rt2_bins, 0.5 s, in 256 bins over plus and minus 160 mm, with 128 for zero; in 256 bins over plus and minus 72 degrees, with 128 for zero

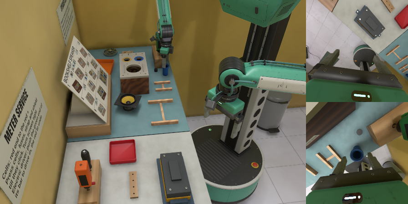R 204 -422 90, 0 0 -100, -80 -60 0, 68. L 550 290 334, 0 0 -100, 0 -100 0, 110. Base. Camera 1096 652 963, -45 -61 -65, -80 60 -1

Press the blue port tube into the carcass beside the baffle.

0 128 128 115 128 128 127 98 128 128 128 128 128 128 0 128 128 128
